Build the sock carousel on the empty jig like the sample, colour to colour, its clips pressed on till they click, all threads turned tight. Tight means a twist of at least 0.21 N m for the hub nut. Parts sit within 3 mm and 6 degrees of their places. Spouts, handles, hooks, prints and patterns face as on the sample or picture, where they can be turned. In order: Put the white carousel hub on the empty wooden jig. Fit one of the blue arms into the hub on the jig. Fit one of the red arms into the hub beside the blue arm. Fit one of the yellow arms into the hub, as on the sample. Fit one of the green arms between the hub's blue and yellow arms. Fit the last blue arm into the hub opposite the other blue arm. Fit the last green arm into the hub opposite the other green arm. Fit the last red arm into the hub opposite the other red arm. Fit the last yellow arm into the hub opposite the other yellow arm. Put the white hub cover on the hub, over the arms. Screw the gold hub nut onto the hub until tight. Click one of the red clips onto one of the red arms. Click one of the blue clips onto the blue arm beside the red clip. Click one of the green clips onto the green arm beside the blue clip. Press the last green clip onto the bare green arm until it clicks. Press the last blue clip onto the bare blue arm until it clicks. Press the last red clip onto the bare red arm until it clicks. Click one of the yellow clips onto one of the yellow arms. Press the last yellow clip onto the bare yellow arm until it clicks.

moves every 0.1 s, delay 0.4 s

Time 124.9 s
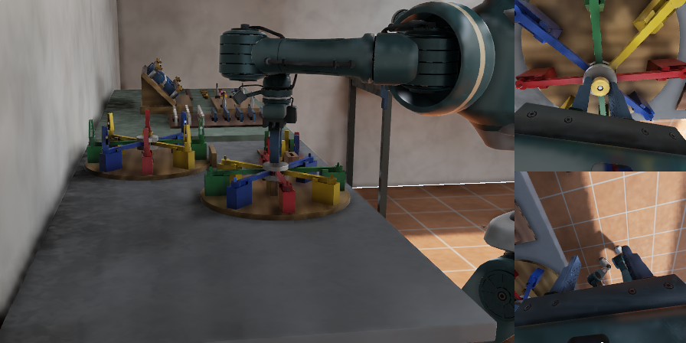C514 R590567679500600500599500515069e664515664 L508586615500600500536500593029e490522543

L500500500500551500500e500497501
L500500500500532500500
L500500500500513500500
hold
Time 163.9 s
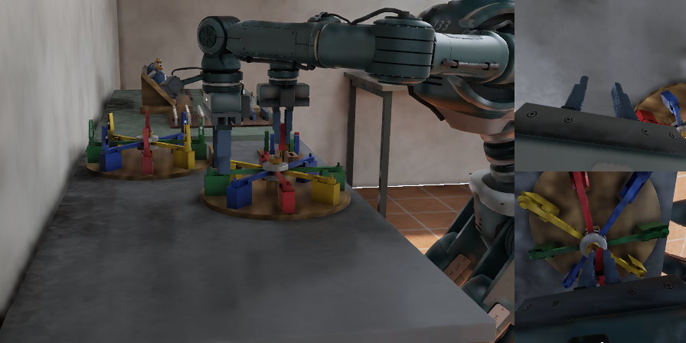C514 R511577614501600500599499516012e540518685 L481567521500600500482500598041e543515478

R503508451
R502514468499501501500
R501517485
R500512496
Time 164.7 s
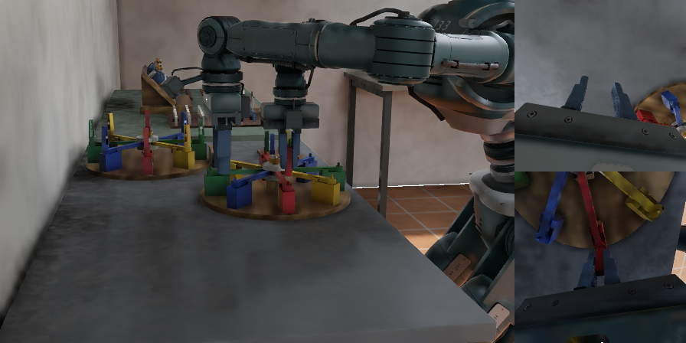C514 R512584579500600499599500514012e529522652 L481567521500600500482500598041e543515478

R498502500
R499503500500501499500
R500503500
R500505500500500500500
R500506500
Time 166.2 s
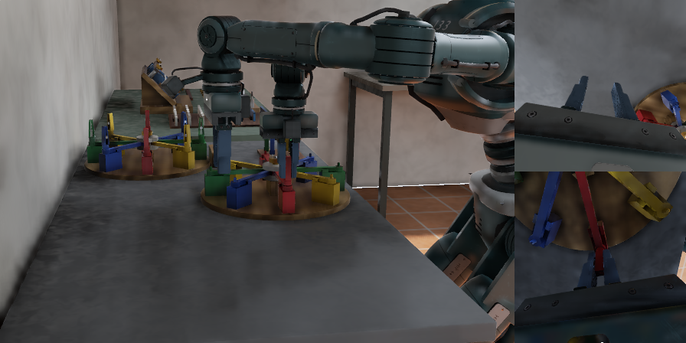C514 R511588579500600499599500513012e529524652 L481567521500600500482500598041e543515478

R500513500
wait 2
R500507500
R500502500
R500499500
R500498500
R500497500
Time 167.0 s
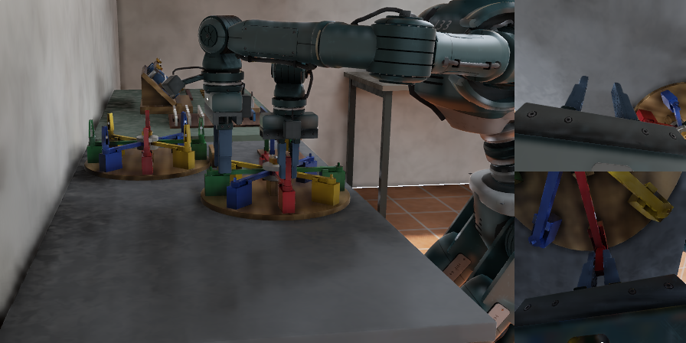C514 R511588580500600499599500513012e529524652 L482567521500600500482500598041e543515478

hold
hold
hold
R500501500
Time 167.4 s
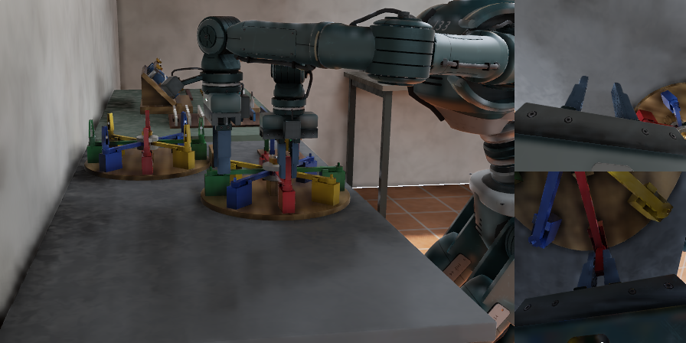C514 R511588580501600499599499513012e529524652 L481568521500600500482500598041e543515478

R500502500501500500511
hold
hold
hold
hold
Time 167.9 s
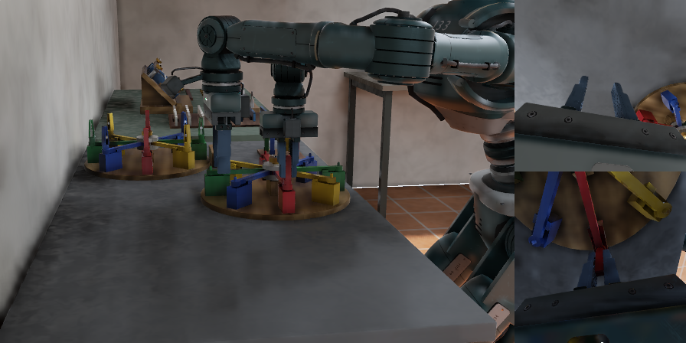C514 R511588579501600499599499513012e529524652 L481567521500600500482500598041e543515478

hold
R500489500
R500477501
R500464507
R500461517500501500500
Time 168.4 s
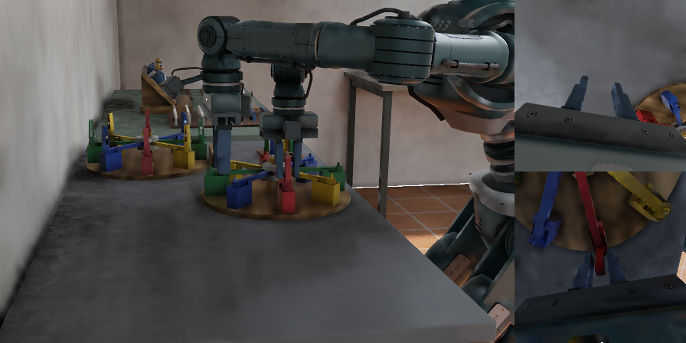C514 R511588580501600499599499513023e529524652 L481567521500600500482500598041e543515478

R499471533
R498487548501502500500
R498497556501502500500
R497499557500502500500
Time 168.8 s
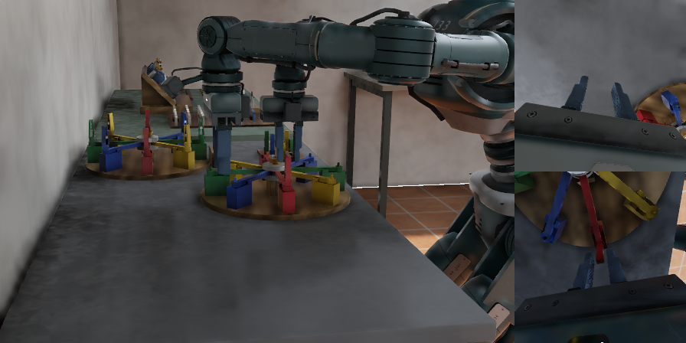C514 R511575583501600499599500513023e530517655 L481567521500600500482500598041e543515478

R497500557500502500500e520498550
R498501557501502499500
R498500557501502499500
R498500556
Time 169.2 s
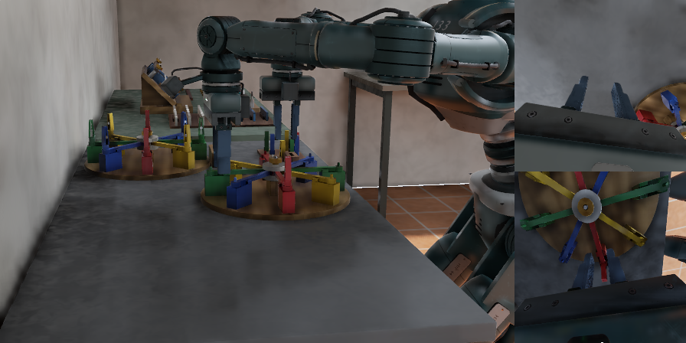C514 R511571601500600500599500511023e533516670 L481567521500600500482500598041e543515478

R497500557500502500500
R497500557
R498500556501502500500
R498500556501502500500
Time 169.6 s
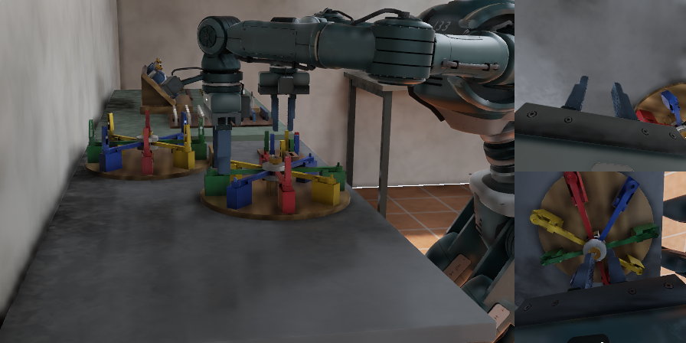C514 R511571628501600500600499508023e546516694 L481567521500600500482500598041e543516478

R498500556501502500500e532500525
R497500557500502500500e532499522
R497500556500502500500
R497500556500502500500
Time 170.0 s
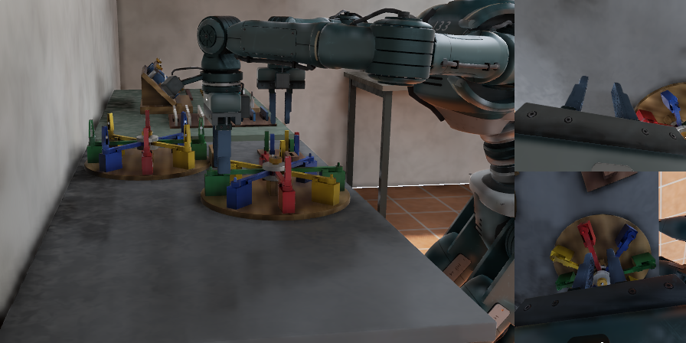C514 R511571649501600500600499505023e556517705 L481567521500600500482500598041e543516478

R497500556501502500500
R498500556501502499500
R498501556500502499500
R497503556500502500500
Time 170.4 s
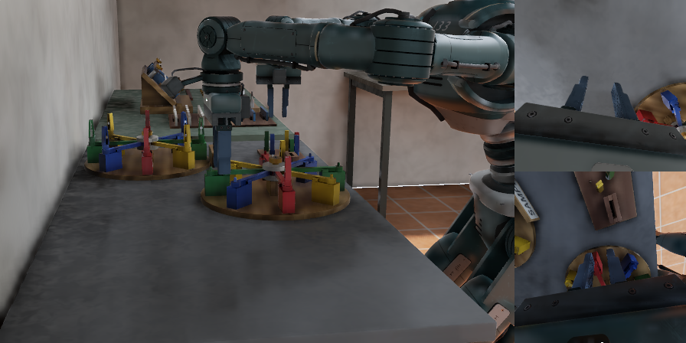C514 R510571676500600500600500502023e573518716 L481567521500600500482500598041e543516478

R497509556500502501500
R497516552501502500500
R497528544501502500500e504504500
R497536532500502500500e501505500
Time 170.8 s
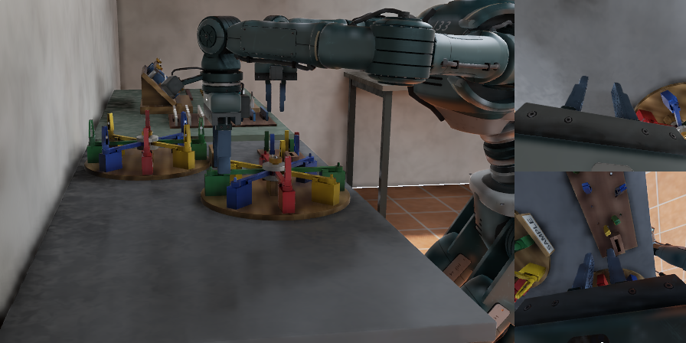C514 R510572697501600500600499500023e580519719 L481567521500600500482500598041e543516478

R499534519500502500500e499505500
R499527508
R499514501
hold
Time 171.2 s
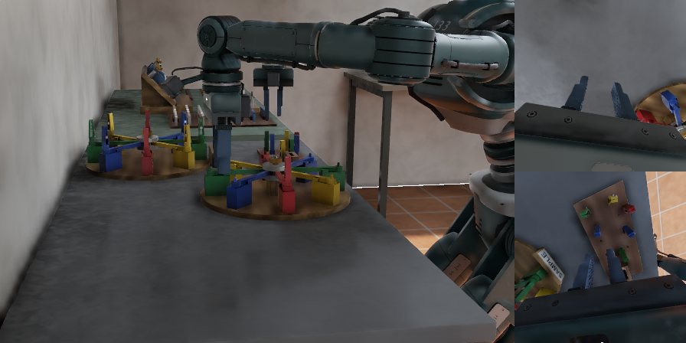C514 R510580717501600500600499497023e584521720 L481567521500600500482500598041e543515478

R500500499
hold
R500502500
R501509500500502500500
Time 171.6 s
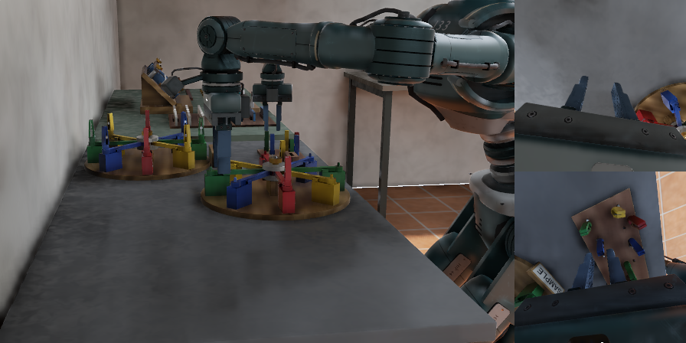C514 R510589721501600501600499496023e583523720 L481567521500600500482500598041e543515478

R501517500500504500500
R501524500500504500500
R500527500500504501496
R499523499
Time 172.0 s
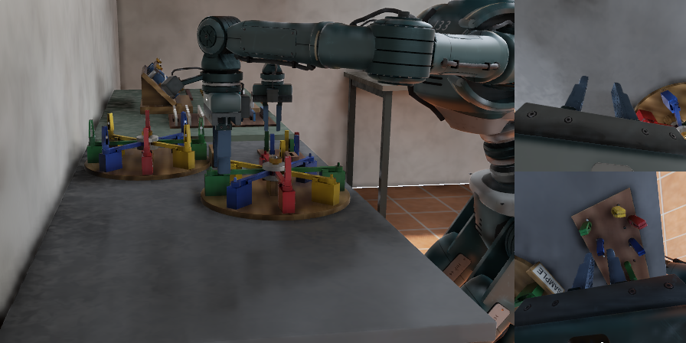C514 R510590721501600501600499495023e583523720 L481567521500600500482500598041e543515478

R500516499500501500500
R500508500
hold
hold
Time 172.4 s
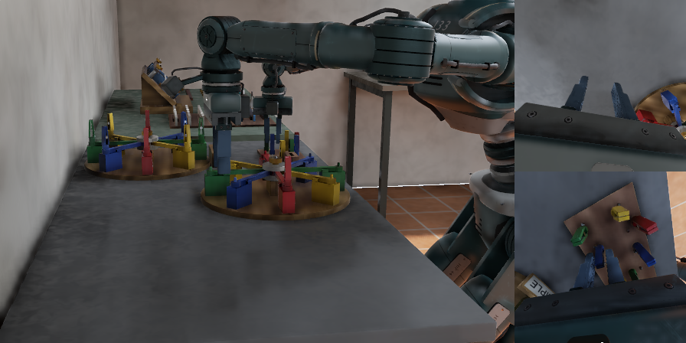C514 R510601721501600501599500489019e582526719 L481567521500600500482500598041e543515478

R500500500500500500481
hold
hold
hold
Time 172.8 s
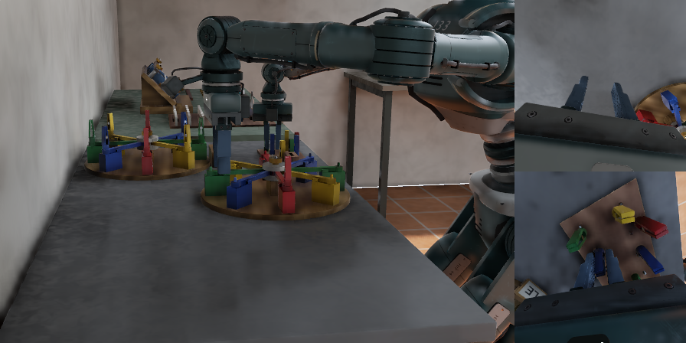C514 R510603721501600501599499489019e581527719 L481567521500600500482500598041e543515478

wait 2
R500489500
R500476498500501500500
R499463490500503500500
R498457480500505500500
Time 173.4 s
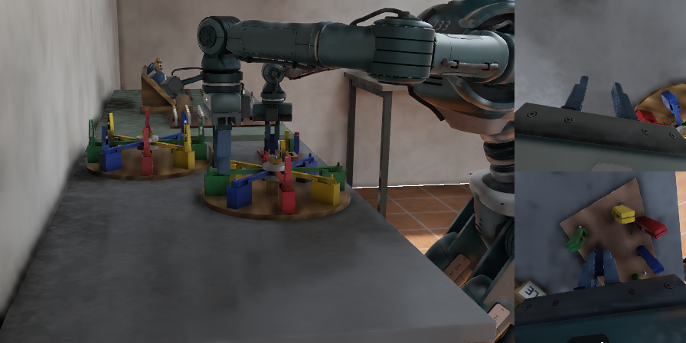C514 R510603721501600501599499489012e581527719 L481567521500600500482500598041e543515478

R495461467500506500500
R494471457500506500500
R492482449500506500500e483493493 Le500500500
R491489446500506500500e479493491
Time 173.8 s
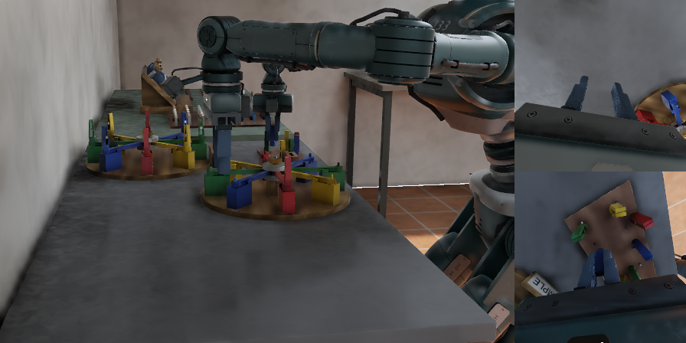C514 R510594719501600501599499487012e583525720 L481567521500600500482500598041e543515478

R491495444500506500500
R492499444500506500500
R492500444500506500500
R491500444499506500500
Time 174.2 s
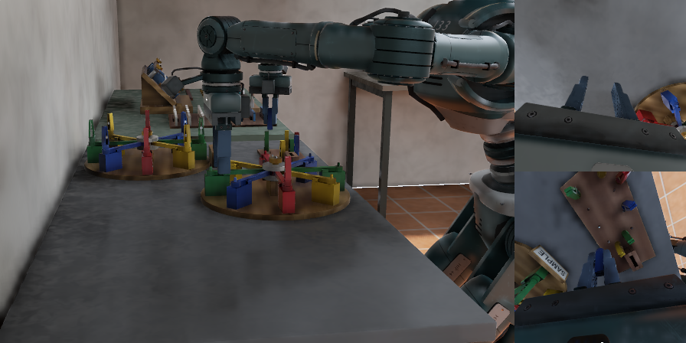C514 R506581699500600501597500477012e577521718 L481567521500600500482500598041e543515478

R491500443499506500500
R491500444500506500500
R491500444500506500500e468498472
R491500445500506500500e469498470
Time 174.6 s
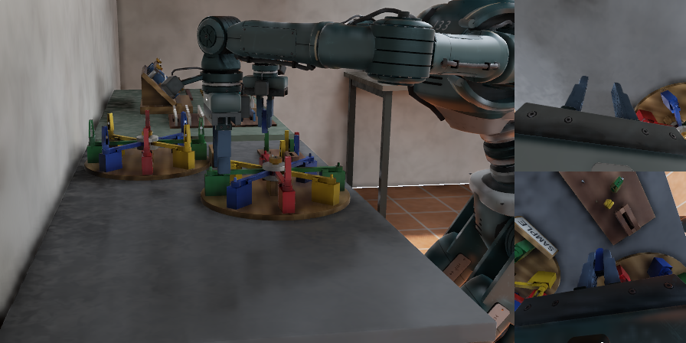C514 R502580676500600501595500469012e564521711 L481567521500600500482500598041e543515478

R491500444499506501500e470497466
R491500444499505501500
R490500445500506500500
R490499444500506500500
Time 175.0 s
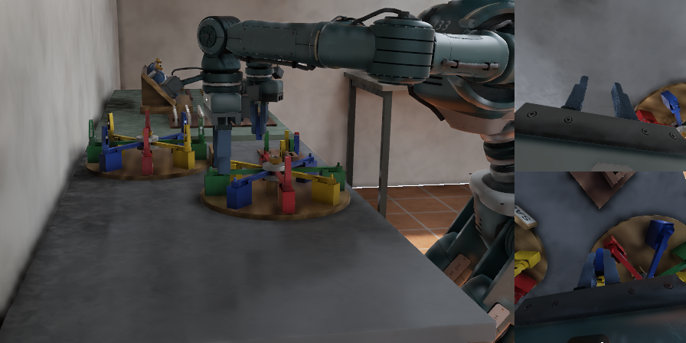C514 R498580655501600501592500462012e554521703 L481567521500600500482500598041e543515478

R492500444500506500500
R492500444499506501500
R491500444499506500500
R491500444499505500500
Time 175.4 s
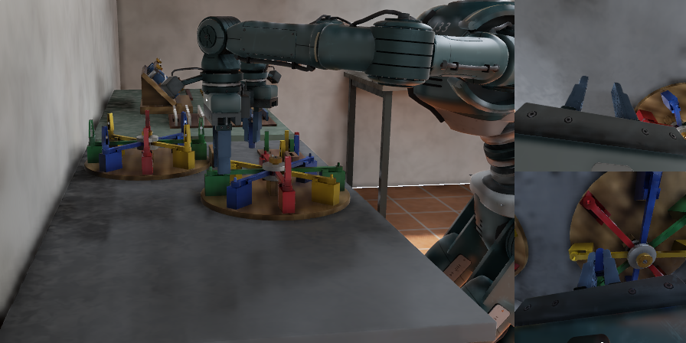C514 R492580629501600501588500453012e539520683 L481567521500600500482500598041e543516478

R491501445500505500500
R492503450500505501500
R494509464500504501500
R496513481
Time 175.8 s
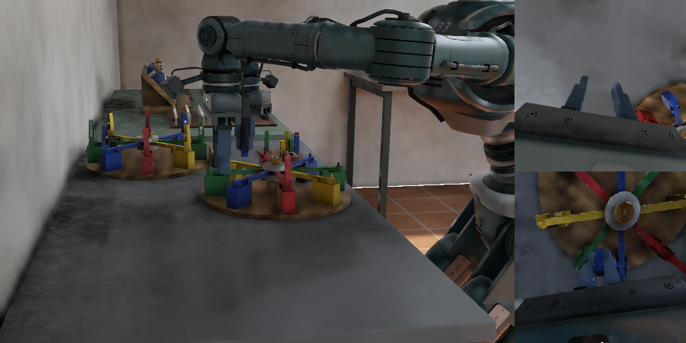C514 R488580606501600500584499446012e531521663 L481567521500600500482500598041e543516478

R498510494499501500500
R500504499
hold
R500500500
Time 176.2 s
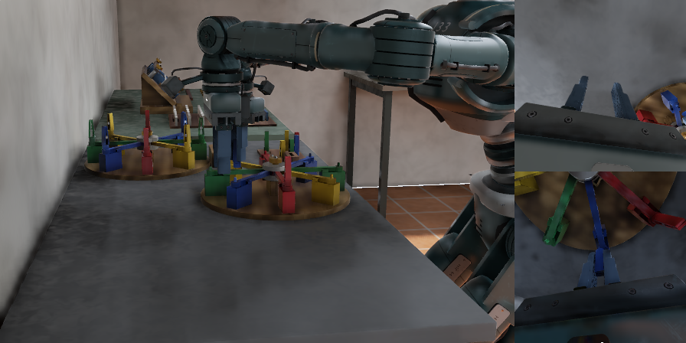C514 R485583588501600501580500441012e529523647 L481567521500600500482500598041e543516478

hold
R499502500
R499505500
R499507500501501500500
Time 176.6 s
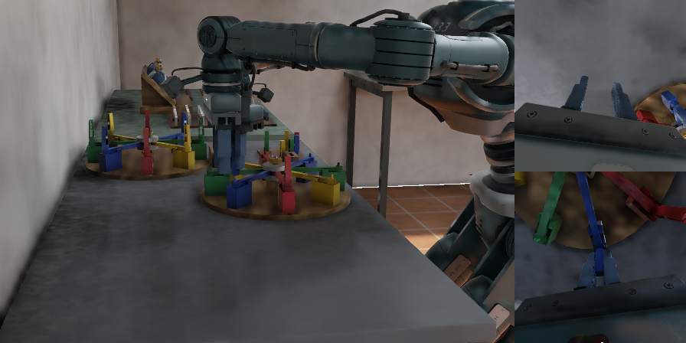C514 R485584587501600500580499440012e529523647 L481567521500600500482500598041e543516478

R500507500
R501507500
R500507500
hold
R500503500
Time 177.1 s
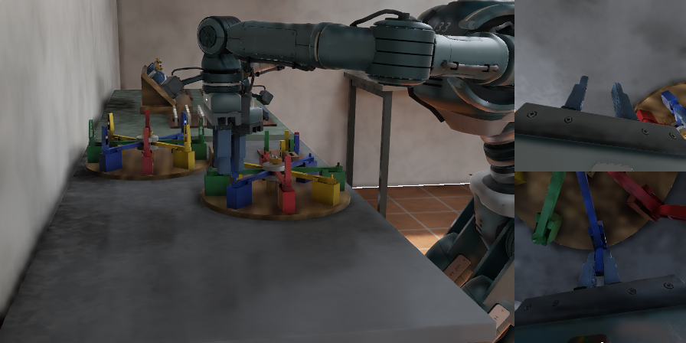C514 R484586587501600500580500440012e529524646 L481567521500600500482500598041e543516478

hold
hold
R500506500
R500510500
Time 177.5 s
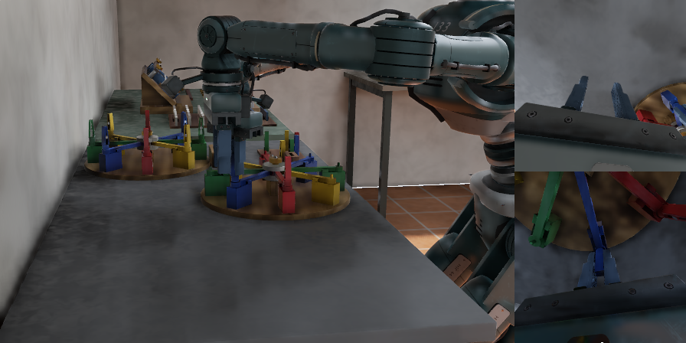C514 R484588587501600501580500439012e529525646 L481567521500600500482500598041e543516478

R500513500
R500514500
R500515500
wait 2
R500508500
R500502500
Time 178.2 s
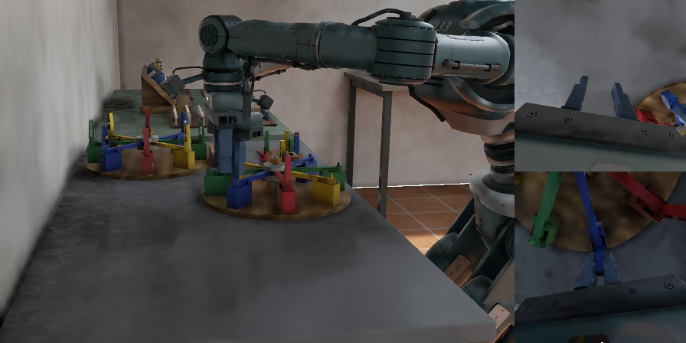C514 R484588587501600501579500439012e529525645 L482567521500600500482500598041e543516478

R500499500
R500498500
hold
R500498500
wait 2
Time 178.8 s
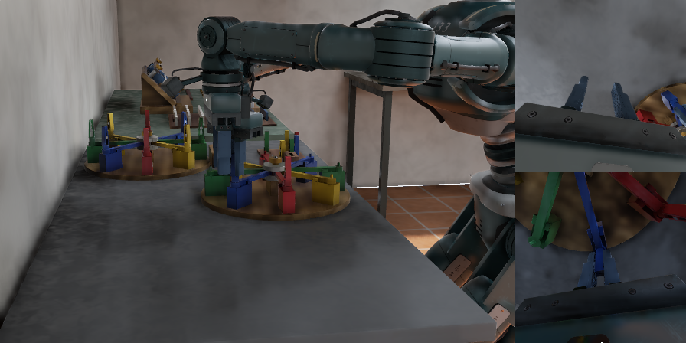C514 R484588587501600501580500439012e529525646 L481568521500600500482500598041e543516478

R500500500
R500501500500499500511
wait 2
R500501500
hold
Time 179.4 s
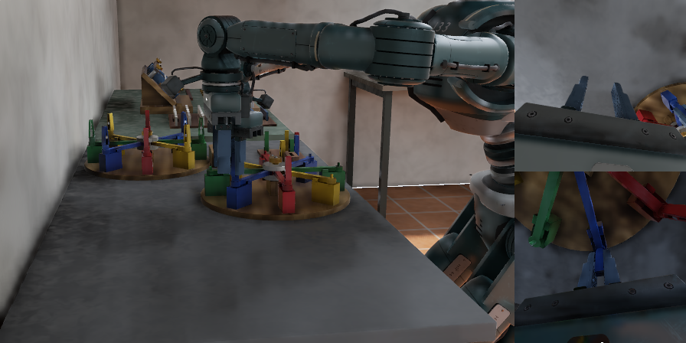C514 R484588587501600500580500439012e529525646 L481567521500600500482500598041e543516478

hold
hold
R500489500
R501477501
R501463503500499500500
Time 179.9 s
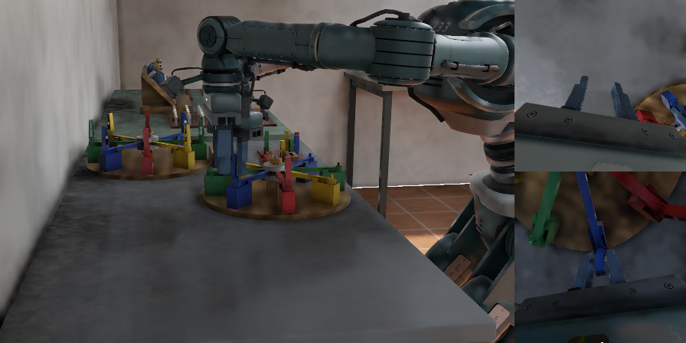C514 R484588587501600500580500440023e529525646 L481567521500600500482500598041e543516478

R501457508500498500500
R503465525501496500500
R505481543501495500500
R506493555500494500500
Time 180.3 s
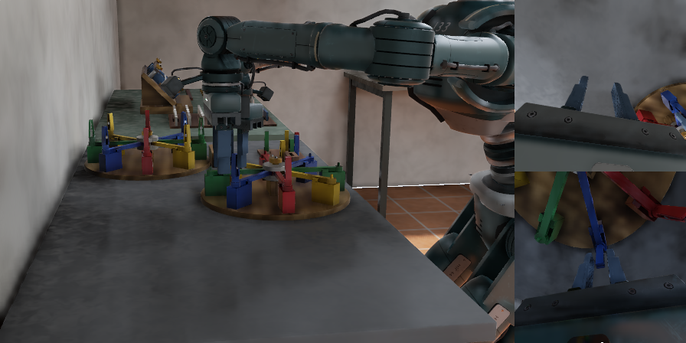C514 R485582587501600500580500440023e529523647 L481567521500600500482500598041e543516478

R506498556500494500500
R507501555500494500500
R507501555500494499500
R507500555500494499500
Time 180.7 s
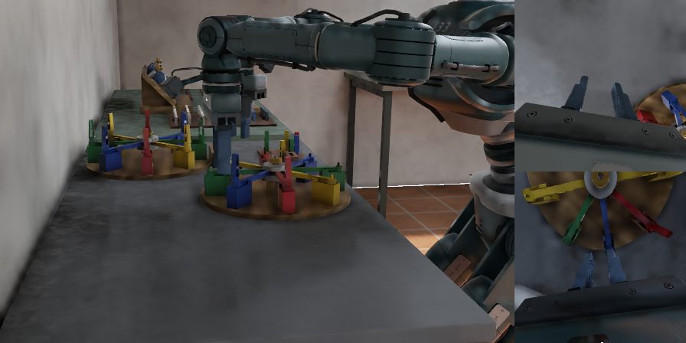C514 R487570603500600501584500446023e531516662 L481567521500600500482500598041e543516478

R506500555500494499500
R506500556501494500500
R507500556501493500500e526498537
R507500555500493500500
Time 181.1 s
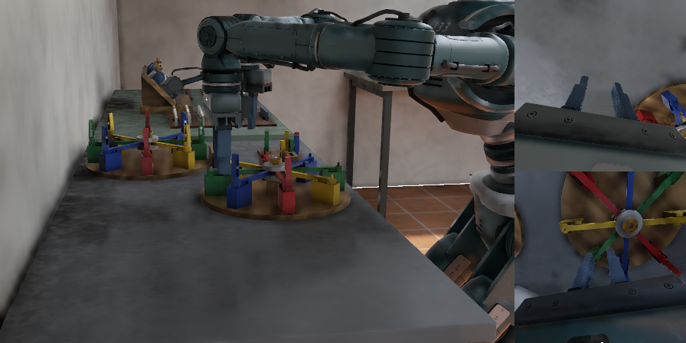C514 R490570623500600500588500453023e536516678 L481567521500600500482500598041e543516478

R506500554500494499500
R506500555500494499500
R507500556500494500500
R507501555501494500500
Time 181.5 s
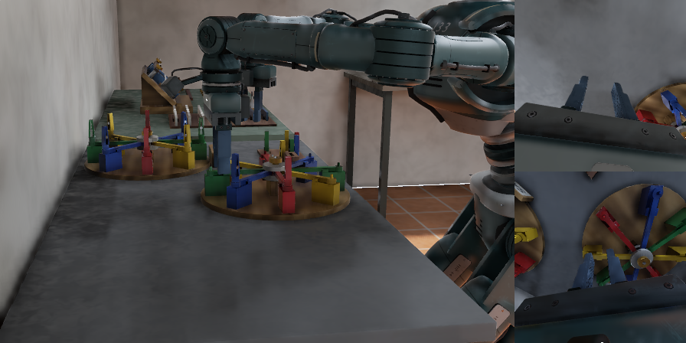C514 R494570649500600500593500462023e549516698 L481568521500600500482500598041e543516478

R506501554501494500500
R506500555500494499500e525499517
R506500556500494500500
R506500555500494500500
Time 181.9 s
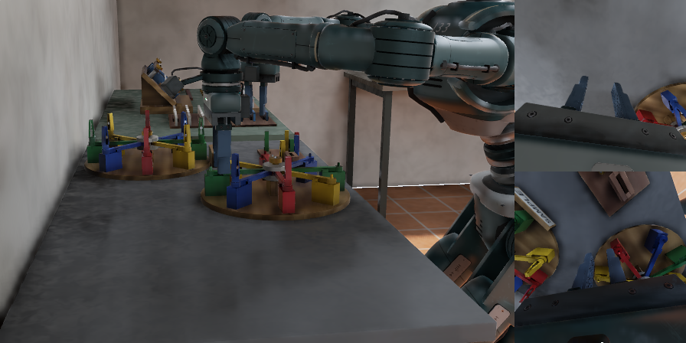C514 R497570672500600500596500471023e562518709 L481567521500600500482500598041e543516478

R506501554500494500500
R506502554500494500500
R507505554501494500500
R506512552501494500500
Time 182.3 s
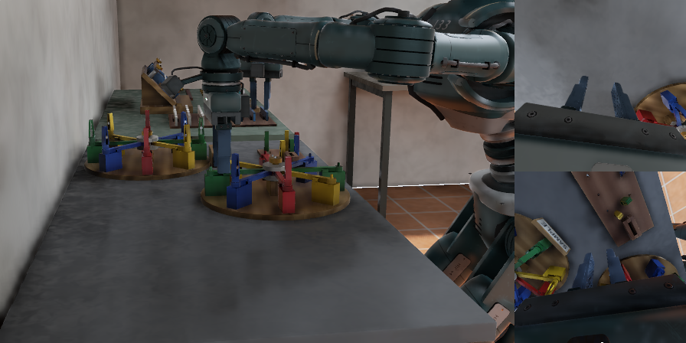C514 R501570695500600500598500479023e572518715 L481567521500600500482500598041e543515478

R505520549500494500500
R504531540500494500500
R502538529500494500500
R501535516500495500500
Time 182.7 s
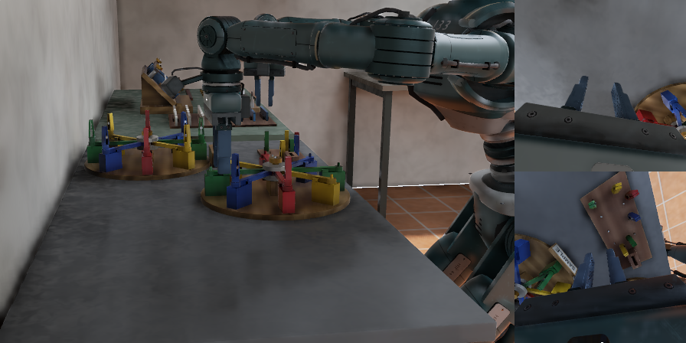C514 R504572718500600501599500488023e578520718 L481567521500600500482500598041e543515478

R500527506500497500500
R500514500
hold
R500500500
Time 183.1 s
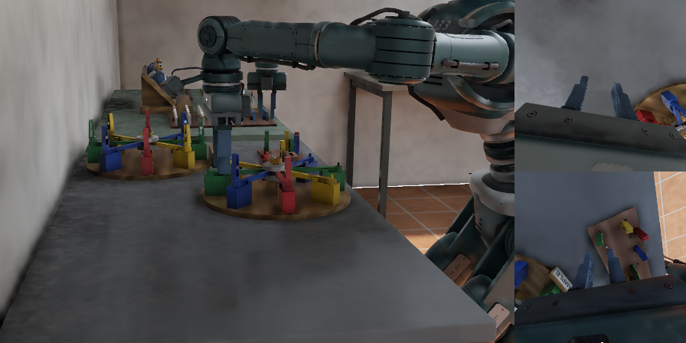C514 R506586731501600500600499496023e579524719 L481567521500600500482500598041e543515478

hold
R500501500
R500508500500501500500
R501517500500503500500
R500524499500504500500e497503499
R500527499500503500496
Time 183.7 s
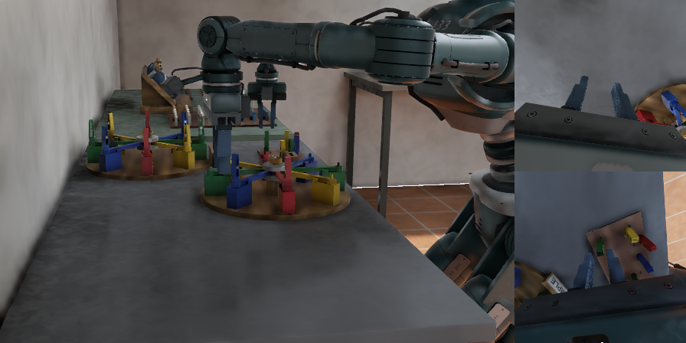C514 R506590731501600501600499497023e579525718 L481567521500600500482500598041e543515478

R499523500
R500516500
R500508500
hold
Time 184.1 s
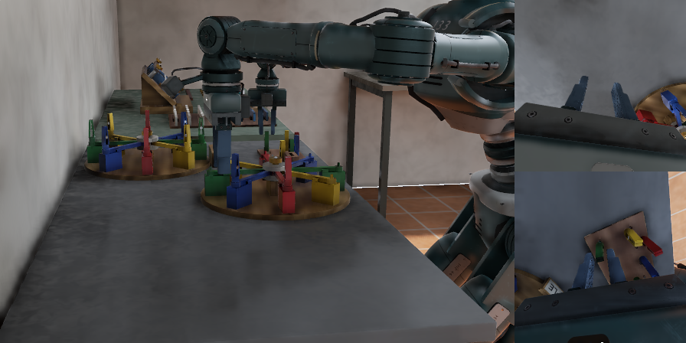C514 R507597731501600501600499493022e578526718 L481568521500600500482500598041e543516478

hold
R500500500500500500481
hold
hold
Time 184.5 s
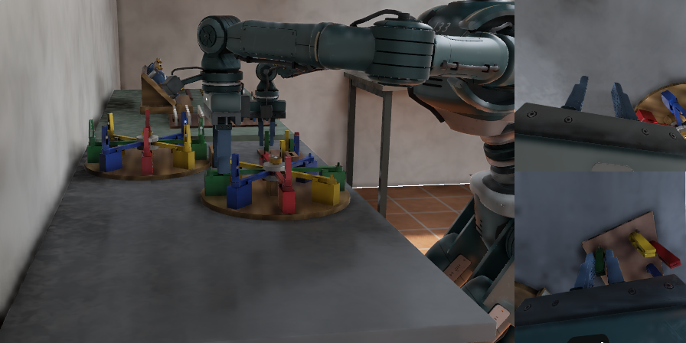C514 R506603731501600501600499493019e577528717 L481567521500600500482500598041e543516478

hold
hold
hold
R501489500500502500500
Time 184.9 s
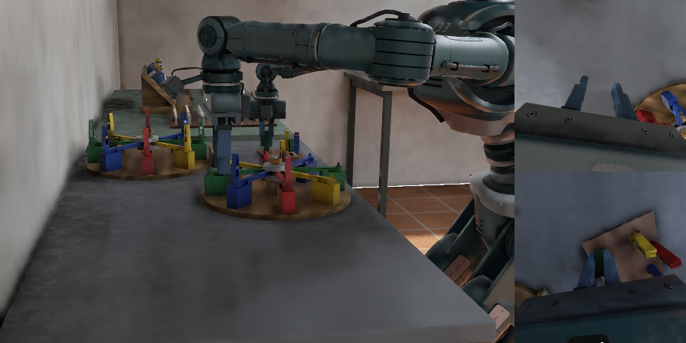C514 R506603731501600501600499493012e577528717 L481567521500600500482500598041e543516478

R500476498500504500500
R498462491501509500500
R495457480501513500500
R492461467500516500500
R489470457500516500500
R487481450500516500500
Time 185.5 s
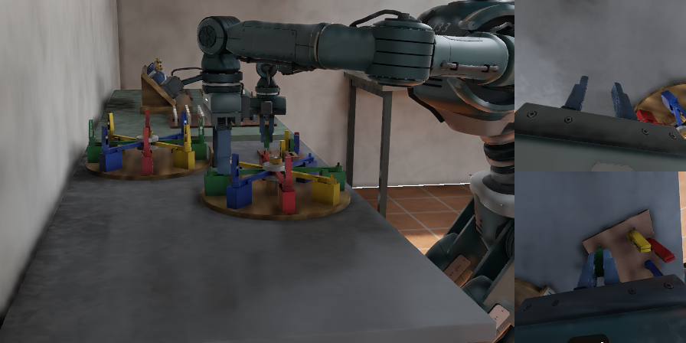C514 R506597731501600501599499488012e578525718 L481567521500600500482500598041e543516478

R486490446500516500500
R485496445500517500500
R485498445499517500500
R486500445499516500500e474497484
